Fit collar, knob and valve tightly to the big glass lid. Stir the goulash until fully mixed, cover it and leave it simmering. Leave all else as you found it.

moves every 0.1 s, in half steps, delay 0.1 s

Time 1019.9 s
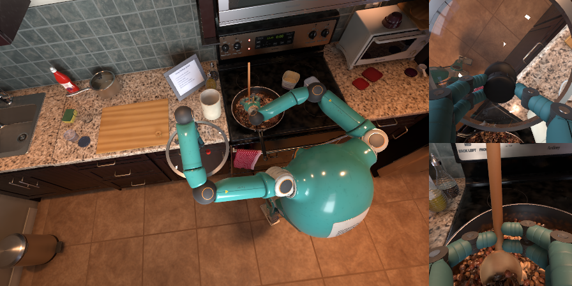C564 R532756445495545589600500505005t500487630i512509631m488509630e603707408 L457722356500600500431500573033t500526645i512476646m488476646e474698291

R580492603500508500500
R584476580
R586462557
R575474545500496500500
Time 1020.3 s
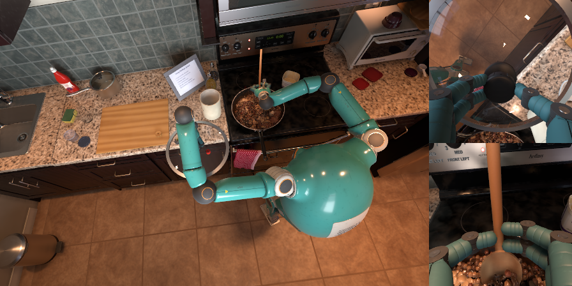C564 R549752465499545589600500501005t500487630i512509631m488509630e619704419 L457722356500600500431500573033t500526645i512476646m488476646e474698291

R556504534500494500500
R527534500500494500500
R500548460500492500500
R470534423500492500500
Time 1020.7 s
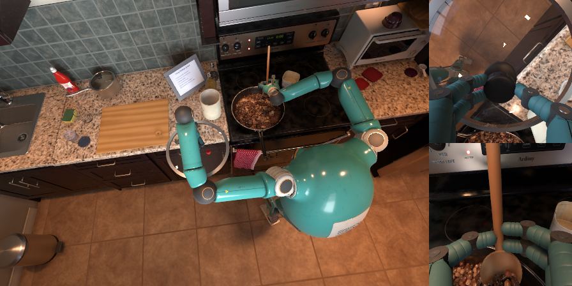C564 R559755468495545589600500506005t500487630i512509631m488509630e633702424 L458722356500600500431500573033t500526645i512476646m488476646e474698291

R447514401500494500500
R437500391500494500500
R437492395499492498500
R436466416499492498500
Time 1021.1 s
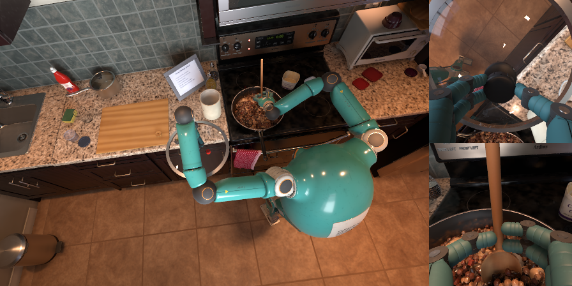C564 R546757444489545589599500512005t500487630i512509631m488509631e618704418 L457722356500600500431500573033t500526645i512476646m488476646e474698291

R437438434500492500500
R439432426498492501500e452462451
R445444411500492500500
R460482406501492502500e449476445
